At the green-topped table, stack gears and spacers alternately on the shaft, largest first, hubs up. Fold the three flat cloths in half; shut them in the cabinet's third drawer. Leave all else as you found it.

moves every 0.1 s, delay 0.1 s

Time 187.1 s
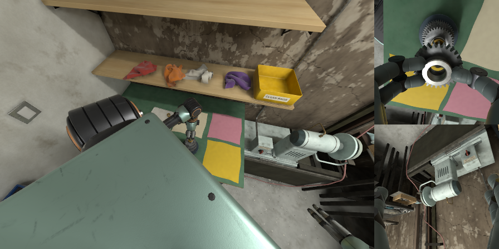C557 R626634231542583538434500575126t500425646i512574647m488574647e595571131 L508671342499600498506502600028t500525629i512480630m488480631e443626300 E549557

L499509500
L499512499
L499512499
L499513499
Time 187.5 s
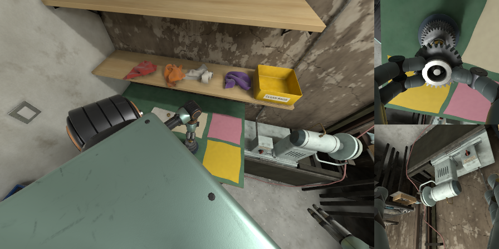C557 R626634231542583538434500575126t500425646i512574647m488574647e595571131 L508676342499600497507503600028t500525629i512480630m488480631e444627298 E549557

L499512500
L499512500
L499513499
L499513499
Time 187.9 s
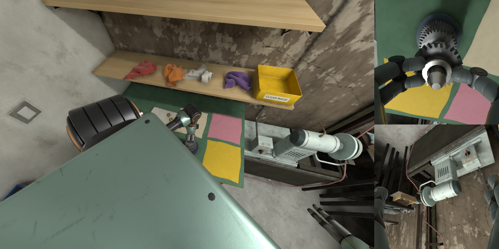C557 R626634231542583538434500575126t500425646i512574647m488574647e595571131 L508682342499600497507503600028t500525629i512480630m488480631e445627296 E549557

L499512500
L499511500
L499509499
L499505499
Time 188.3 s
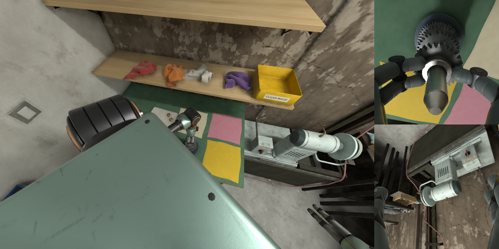C557 R626634231542583538434500575126t500425646i512574647m488574647e595572131 L508689342499600497507503600028t500525629i512480630m488480631e446628294 E549557

L499503500
L499502500
hold
hold
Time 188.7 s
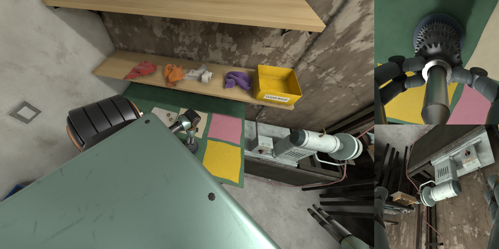C557 R626634231542583538434500575126t500425646i512574647m488574647e595572131 L508691342499600497507503600028t500525629i512480630m488480631e447628293 E549557

hold
L499499499t500497499i500503499m500504498
Lt500501500i500501500m500501500
L499499500499500500500t500501500i500498500m500498500
L499499500t500502500i500497500m500497500
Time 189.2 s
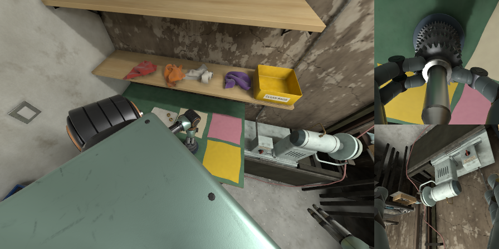C557 R626634231542583538434500575126t500425646i512574647m488574647e595572131 L508691342499600497507503600029t500526630i512479631m488480631e447628293 E549557

Lt500503500i500496500m500495500
Lt500507500i500492500m500492500
Lt500505500
Lt500502500
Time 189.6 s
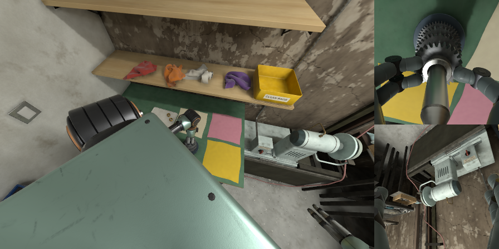C557 R626634231542583538434500575126t500425646i512574647m488574647e595572131 L508691342499600497507503600037t500529630i512475631m488475631e447628294 E549557

hold
hold
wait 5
L498499500
hold
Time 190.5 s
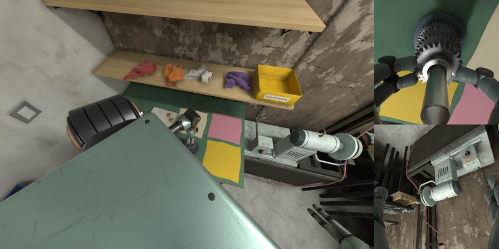C557 R626634231542583538434500575126t500425646i512574647m488574647e595572131 L508691342499600497507503600044t500532630i512470631m488470631e447628294 E549557

hold
hold
L499492499502500499500t500502501i500501500m500501500
L497485500504500499500t500499500i500503499m500503499
L484484502503498499500i500502500m500502500
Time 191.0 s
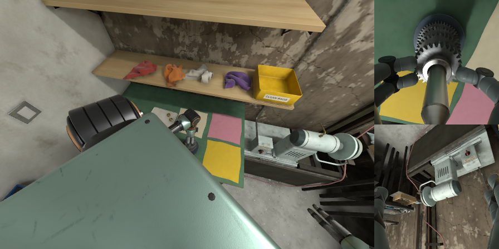C557 R626634231542583538434500575126t500425646i512574647m488574647e595572131 L508690342499600498507502600045t500532630i512470631m488470631e446628293 E549557

L471487505501495499500t500499499i500502499m500502499
L465489507500493500500t500495498i500504499m500504499
L467490508499493500500t500498500i500500501m500499500
L476491514500489500500i500499500m500499500
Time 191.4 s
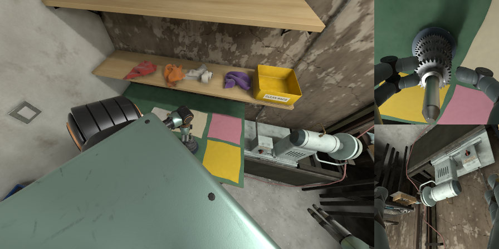C557 R626634231542582538434500575126t500425646i512574647m488574647e595572131 L497684344500600501500499600040t500530629i512473630m488473630e432621299 E549557

L484492521500485500500m500498501
L488492525500483500500i500499500
L488492525500483500500
L488492525500483500500
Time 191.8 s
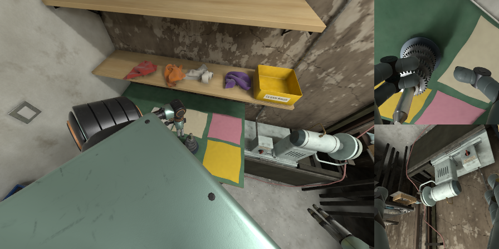C557 R626634231542583538434500575126t500425646i512574647m488574647e595572131 L489680353500600501480499598040t500529630i512472630m488472631e423611311 E549557

L487493524500483500500
L488493524500483499500
L488492524500483499500
L488492524500484500500
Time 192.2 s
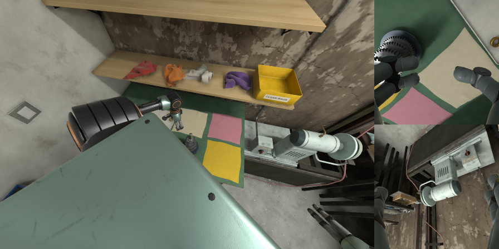C557 R626634231542583538434500575126t500425646i512574647m488574647e595572131 L484677364500600500454500589040t500529630i512472631m488472631e420603320 E549557

L488492524500484500500
L488492524500483500500
L488493524500483500500
L487493524501483500500
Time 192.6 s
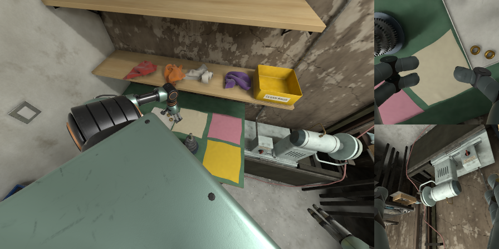C557 R626634231542583538434500575126t500425646i512574647m488574647e595572131 L479674375500600500433500575040t500529630i512472631m488472631e419597326 E549557

L488492524501483500500
L488492524500483500500
L489493522500484500500
L492495513500491500500
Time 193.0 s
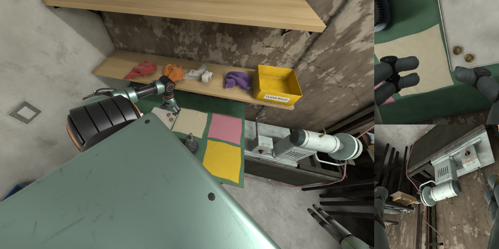C557 R626634231542583538434500575126t500425646i512574647m488574647e595572131 L474671386500600500416500554040t500529630i512472631m488472631e420593330 E549557

L497497504500497500500
hold
hold
hold
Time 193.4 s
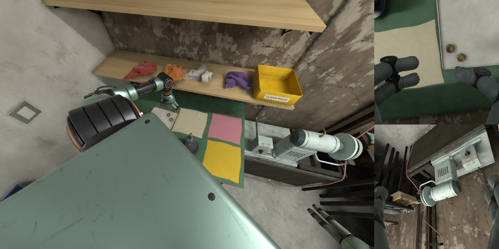C557 R626634231542583538434500575126t500425646i512574647m488574647e595572131 L472670389500600500412500547040t500529630i512472631m488472631e421593331 E549557

hold
hold
hold
R499500499 L500501498
R499504499e499507500 L500504498e500506499
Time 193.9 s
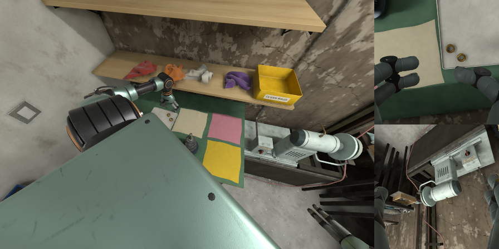C557 R626634231542583538434500575126t500425646i512574647m488574647e595571131 L472670389500600500412500547040t500529630i512472631m488472631e421593331 E549557

R499510498e501510500 L499509499e500511500
R499516499e501516500 L499515499e500516500
R500520500e498525500 L500520499e500521500
R500523499e493536499 L500523499e502525499
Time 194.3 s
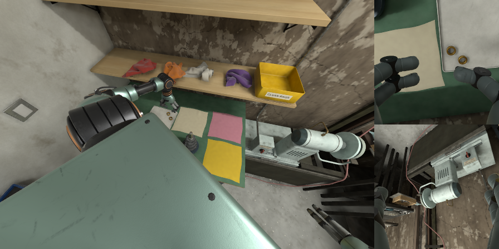C557 R626634231542583538434500575126t500425646i512574647m488574647e595571131 L472671389500600500412500547040t500529630i512472631m488472631e421592331 E549557

R499524499e488541499 L499524499e503526498
R499521499e493532500 L499521499e502522499
R499520498e498523500 L499519499501500500500e501521500
R500518498e501517500 L500517500e500519500
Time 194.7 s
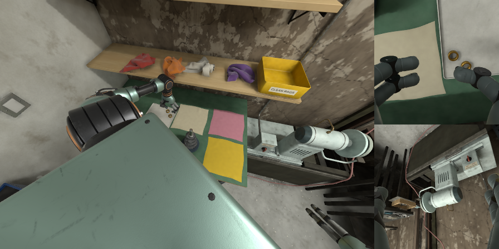C557 R626635231542583538434500575126t500425646i512574647m488574647e591577130 L472672389500600500412500547040t500529630i512472631m488472631e422593331 E549557

R500519499e499521500 L500518500e501520500
R499518499e501520500 L500518499e500520500
R499519499e499522500 L499519499e500520500
R499518499e500520500 L499518499e500520500
